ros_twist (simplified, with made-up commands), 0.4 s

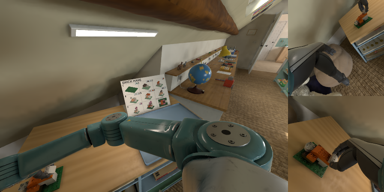R 613 -13 82, 1 0 -100, 89 -46 1, 25, tips 14 27 124, 23 68 125, 6 67 125. L 430 419 193, 0 0 -100, -96 29 0, 96, tips 15 12 123, 21 -106 124, 4 -106 125. Base. Head -55 30. Camera 160 -74 568, 49 -71 -51, -82 -57 0

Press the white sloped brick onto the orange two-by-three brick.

right_twist: {linear: {x: 0.000, y: 0.000, z: 0.014}, angular: {x: 0.00, y: 0.00, z: 0.00}}
right_gripper: {position: 0.026}
right_thumb: {thumb_x: -0.007, thumb_y: -0.081, thumb_z: 0.030}
right_index: {index_x: 0.004, index_y: 0.045, index_z: 0.013}
right_middle: {middle_x: 0.002, middle_y: 0.041, middle_z: 0.017}
left_twist: {linear: {x: 0.000, y: 0.000, z: 0.000}, angular: {x: 0.00, y: 0.00, z: 0.00}}
left_gripper: {position: 0.096}
left_thumb: {thumb_x: 0.000, thumb_y: 0.000, thumb_z: 0.000}
left_index: {index_x: 0.000, index_y: 0.000, index_z: 0.000}
left_middle: {middle_x: 0.000, middle_y: 0.000, middle_z: 0.000}
cmd_vel: {linear: {x: 0.000, y: 0.000}, angular: {z: 0.000}}
head: {pan: 0.00, tilt: 0.00}
